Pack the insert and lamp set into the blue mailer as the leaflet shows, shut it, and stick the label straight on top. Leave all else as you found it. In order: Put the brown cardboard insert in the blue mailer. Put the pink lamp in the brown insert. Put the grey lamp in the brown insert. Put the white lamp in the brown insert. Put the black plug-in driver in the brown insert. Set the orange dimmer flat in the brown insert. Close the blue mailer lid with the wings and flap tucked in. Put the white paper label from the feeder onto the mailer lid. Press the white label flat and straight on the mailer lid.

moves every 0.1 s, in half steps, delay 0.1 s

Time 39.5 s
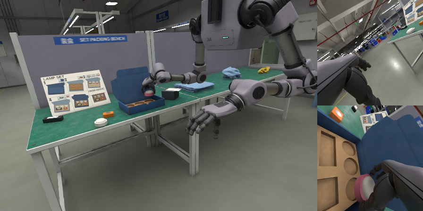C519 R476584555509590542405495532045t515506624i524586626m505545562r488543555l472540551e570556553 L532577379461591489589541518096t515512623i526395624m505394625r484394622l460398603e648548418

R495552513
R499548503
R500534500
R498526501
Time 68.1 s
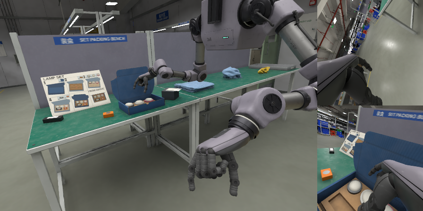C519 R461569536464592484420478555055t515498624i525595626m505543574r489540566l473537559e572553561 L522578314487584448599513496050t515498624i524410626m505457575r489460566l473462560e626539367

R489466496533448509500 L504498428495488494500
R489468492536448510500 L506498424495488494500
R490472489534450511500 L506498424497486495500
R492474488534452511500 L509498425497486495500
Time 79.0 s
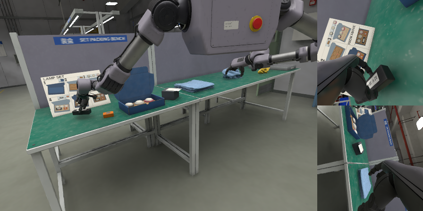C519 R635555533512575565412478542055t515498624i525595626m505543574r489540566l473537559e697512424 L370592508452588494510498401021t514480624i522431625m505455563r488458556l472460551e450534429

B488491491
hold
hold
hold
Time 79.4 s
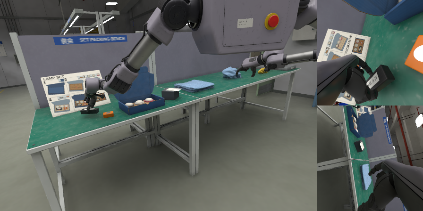C519 R641555528513575565413477544055t515498624i525595626m505543574r489540566l473537559e700512419 L376591509452588495508499400021t514480624i522431625m505455563r488458556l472460551e453534428

hold
hold
hold
L500496500
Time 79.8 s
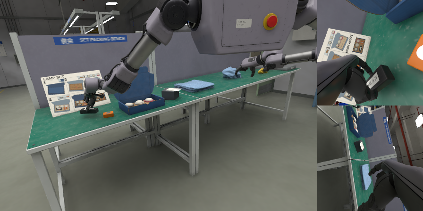C519 R641555528513575565413477544055t515498624i525595626m505543574r489540566l473537559e700512419 L376591509452588495508498400021t514480624i522431625m505455563r488458556l472460551e453534428

L499478494499506507500
L501460488499514516500
L525446493497520521500
L556444502496524520500
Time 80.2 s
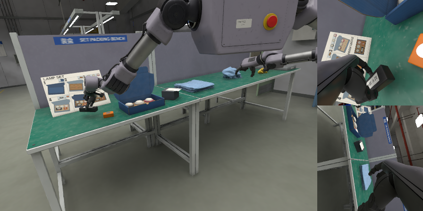C519 R641555528513575565413477544055t515498624i525595626m505543574r489540566l473537559e700512419 L376585508445584498501498400021t514480624i522431625m505455563r488458556l472460551e451534420

L583454512496520515500t504483497r500499500l500499500
L596466517499514512500
L603478518503504505500
L606482519507498501500
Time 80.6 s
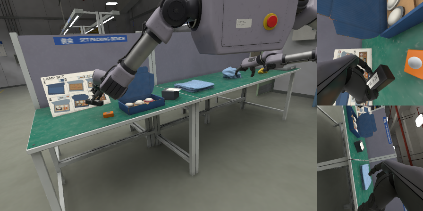C519 R641555528513575565413477544055t515498624i525595626m505543574r489540566l473537559e700512419 L394575510436577504489496401021t515480624i522431625m505455563r488457556l472460551e454538410

L603482518510488498500
L602480516511478495500
L602478514515468491500
L601476512518458487500
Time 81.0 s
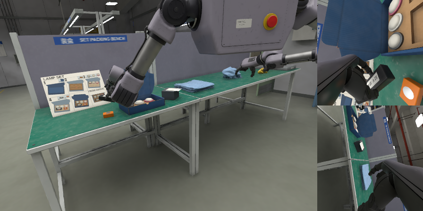C519 R641555528513575565413478544055t515498624i525595626m505543574r489540566l473537559e700513419 L416572513438578503500504400022t515480624i522431625m505455563r488457556l472459551e468549412

L598480511517450485500
L595486515517446483500
L593498520511446482500
L592510523504446480500
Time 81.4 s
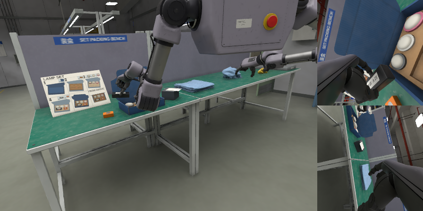C519 R641555528514575565413478544055t515498624i525595626m505543574r489540566l473537559e700513419 L437568515448585493536514408022t515480624i522431625m505455563r488457556l472459551e493557425

L584528529492454484500
L574542531485466487500
L552546526482480491500
L530542517482492495500
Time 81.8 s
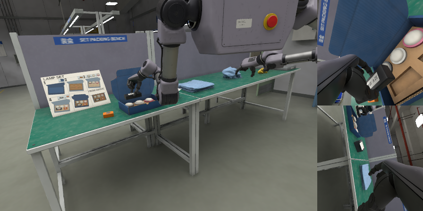C519 R641555528514575565413478544055t515498624i525595626m505543574r489540566l473537559e700513419 L454575520463589474563504423022t515480624i522431625m505455563r488457556l472459551e509555440

L510526507
hold
Lt502482496
hold
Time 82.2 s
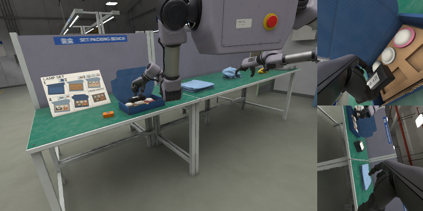C519 R641555528513575565413477544055t515498624i525595626m505543574r489540566l473537559e700512419 L456579521464588468565499424022t515480624i522431625m505455563r488457556l472459551e510554442

hold
hold
hold
L498500501
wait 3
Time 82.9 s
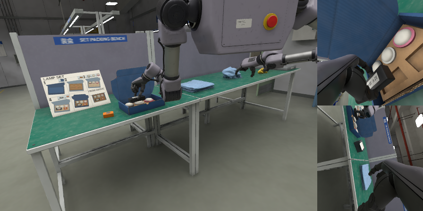C519 R641555528513575565413477544055t515498624i525595626m505543574r489540566l473537559e700512419 L456580521464588468564499423021t515480624i522431625m505455563r488457556l472459551e510554442

L498504505488498497500
L495514509477498493500
L493524512474500492500
L493536510477502493500
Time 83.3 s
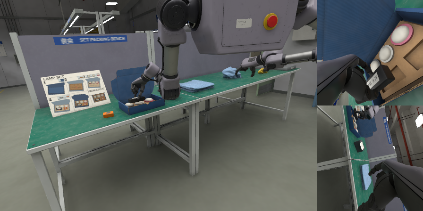C519 R641555528513575565413477544055t515498624i525595626m505543574r489540566l473537559e700512419 L455582522467584457565487425021t515480624i522431625m505455563r488457556l472459551e508551448

L497540504487500495500
L501542502
L500532500500500500500
L500524500
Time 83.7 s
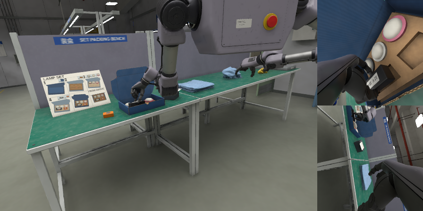C519 R641555528513575565413477544055t515498624i525595626m505543574r489540566l473537559e700512419 L455591523469582451564481426021t515480624i522431625m505455563r488457556l472459551e507550451

L500512504
L502504508
L502500510
L502500508
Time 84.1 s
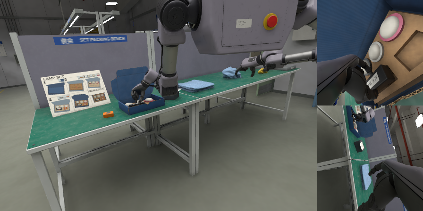C519 R641555528513575565413477544055t515498624i525595626m505543574r489540566l473537559e700512419 L455592524469582452564481426021t514480624i522431625m505455563r488457556l472459551e507549451

L502500504503500501500
L500500500507500501500
L502506495514500502500
L501510493520500504500
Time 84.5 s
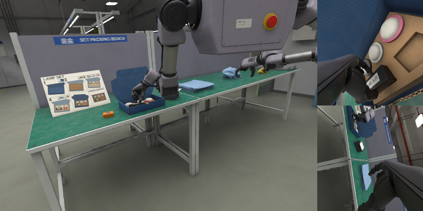C519 R641555528513575565413477544055t515498624i525595626m505543574r489540566l473537559e700512419 L455593524468585457565487425021t514480624i522431625m505455563r488457556l472459551e508550449

L502512490520500506500
L503508492520500504500
hold
L500502500
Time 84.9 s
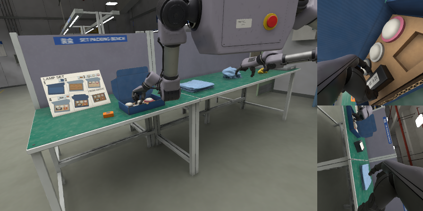C519 R641555527513575565413477544055t515498624i525595626m505543574r489540566l473537559e700512419 L456595523466588467565496424021t514480624i522431625m505455563r488457556l472459551e509554442

hold
L500500500
Lt502487498i499513497
Lt501495499i500504499
Lt500501500i500500499
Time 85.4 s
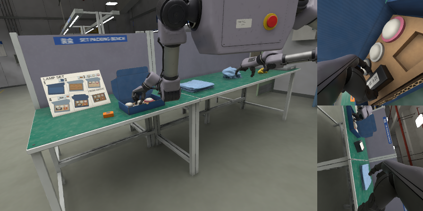C519 R641555528513575565413477544055t515498624i525595626m505543574r489540566l473537559e700512419 L456595523466588467565496424022t514480624i522430626m505455563r488457556l472459551e509554442

Li500499500
Lt500501500
Lt500501500
Lt500503500i500498500
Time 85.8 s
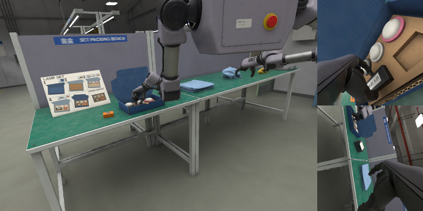C519 R641555528513575565413477544055t515498624i525595626m505543574r489540566l473537559e700512419 L456595523466588466565496424025t514482624i523429626m505455563r488457556l472459551e509554442

Lt500504500i500494500m500501503r500501503l500501502
Lt501502500m500500506r500501505l500501504
Lt501500500m500500506r500501505l500501504
Lm500500506r500501505l500501504
Lm500501505r500501505l500501504
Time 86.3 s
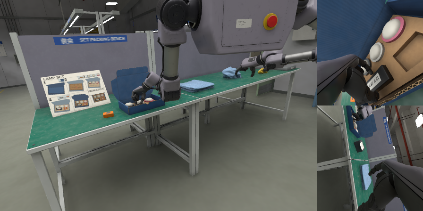C519 R641555528513575565413477544055t515498624i525595626m505543574r489540566l473537559e700512419 L456595523466588466565496424030t515485624i523423626m505456570r488458562l473461556e509554442

L500498500r500501504l500501503
L500482500m500500502r500501502l500501502
L500462500
L496442502500502500500
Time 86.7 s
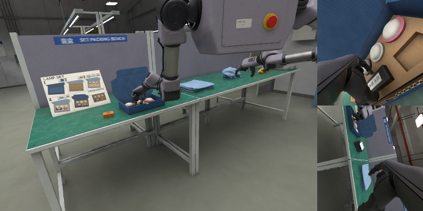C519 R641555528513575565413477544055t515498624i525595626m505543574r489540566l473537559e700512419 L456592522466588466565496424029t515484624i523423626m505457574r489460566l473462559e509554443

L487432501500506500500
L457438498500524496500
L426450493497542493500
L412470482490556493500
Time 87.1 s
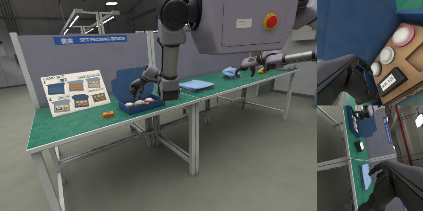C519 R642555528513575565413477544055t515498624i525595626m505543574r489540566l473537559e700512419 L450580523464589471555495417029t515484624i523423626m505457574r489460566l473462559e500554441

L416486477485562496500
L430500473481562498500
L435506471479562497500
L443510467480562496500
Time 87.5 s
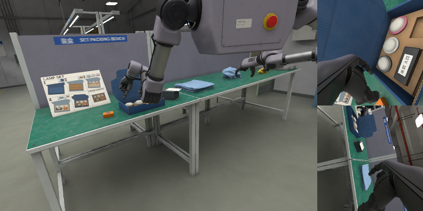C519 R641555528513575565413477544055t515498624i525595626m505543574r489540566l473537559e700512419 L433577518454586478514483402029t515484624i523423626m505457574r489460566l473462559e479551431

L448514465480562496500
L453516460480562496500
L455516459481562493500
L458514458485562492500
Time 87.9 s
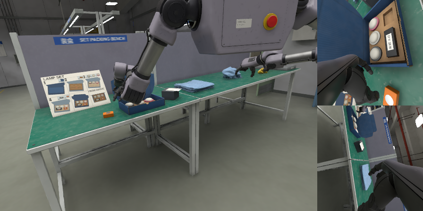C519 R641555528513575565413477544055t515498624i525595626m505543574r489540566l473537559e700512419 L422580511448585488469468410029t515484624i523423626m505457574r489460566l473462559e461543421

L461512454488562488500
L465510453491560485500
L465508454496558482500
L470504459505554478500
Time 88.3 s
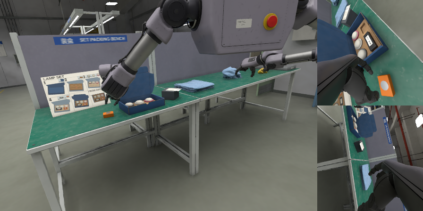C519 R641555528513575565413477544055t515498624i525595626m505543574r489540566l473537559e700512419 L414582502453588503431466436029t515484624i523423626m505457574r489460566l473462559e447531412

L473500466513548472500
L480498481523536469500
L484496494531524468500
L492500506531512472500
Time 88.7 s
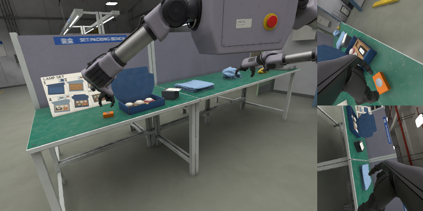C519 R641555528513575565413477544055t515498624i525595626m505543574r489540566l473537559e700512419 L410582498475593526409487459029t515484624i523423626m505457574r489460566l473462559e439520410

L498502514525504477500
L501504513514500487500
L501502506506498495500
hold
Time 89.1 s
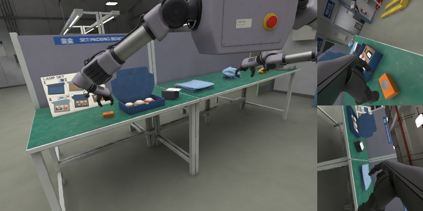C519 R641555528513575565413477544055t515498624i525595626m505543574r489540566l473537559e700512419 L410583500489591541408506462029t515484624i523423626m505457574r489460566l473462559e439520412

hold
Lt500501500i500498500
Lt500505500i501495500
Lt500508500i501492500
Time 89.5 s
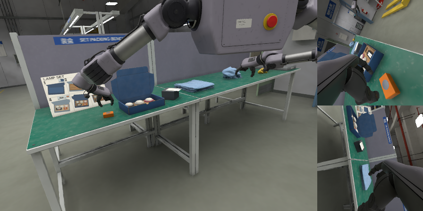C519 R641555528513575565413477544055t515498624i525595626m505543574r489540566l473537559e700512419 L410583500489590541408506461032t515486624i523421626m505457574r489460566l473462559e439520412

Lt500511500i501490500
Lt500511500i501490500
Lt500509500i501491500
hold
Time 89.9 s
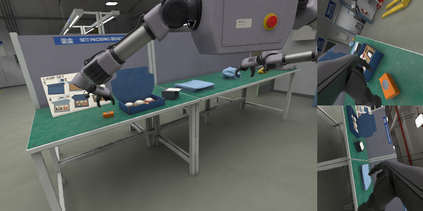C519 R641555528513575565413477544055t515498624i525595626m505543574r489540566l473537559e700512419 L410583500489590541408506461051t515499624i525408626m505457574r489460566l473462559e439520412

Li500498500
L500504500
L499520503
L498538505
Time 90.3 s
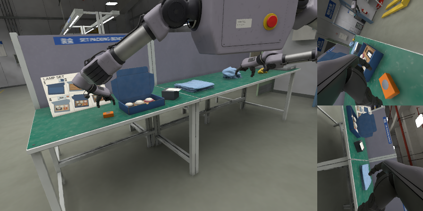C519 R641555528513575565413477544055t515498624i525595626m505543574r489540566l473537559e700512419 L409584500488590541408506461054t515501624i525406626m505457574r489460566l473462559e439521413

L500552509
L500554509
L499548507
L498538505
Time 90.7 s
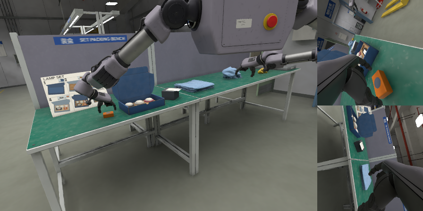C519 R641555528513575565413478544055t515498624i525595626m505543574r489540566l473537559e700513419 L409595502489590541408506461054t515501624i525406626m505457574r489460566l473462559e444526421

L497520504498500501500
L499506503
hold
hold
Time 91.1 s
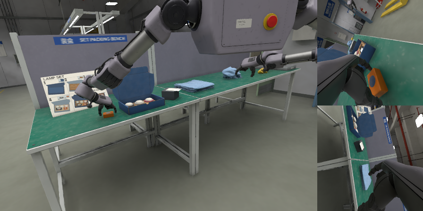C519 R641555528513575565413477544055t515498624i525595626m505543574r489540566l473537559e700512419 L409598503489591541408506461054t515501624i525406626m505457574r489460566l473462559e445527424

Lt500498500i500501500
Lt500495500i500504500
L499500498t500495500
Lt500495500i500504500
Lt500495500i500504500
Lt500495500i500504500
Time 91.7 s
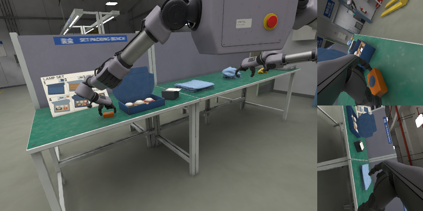C519 R641555528513575565413477544055t515498624i525595626m505543574r489540566l473537559e700512419 L409598502489591541408506461046t515495624i524411626m505457574r489460566l473462559e445527424

Lt500496500i500504500
Lt500496500i500504500
Lt500499500i500501500
Lt500494500i499506500m500500499r500500499l500500499
Lt501488500i499512500m500500497r500500497l500500497
Lt501486499i499514499
Lt501486499i499514499m500500497r500500497l500500498
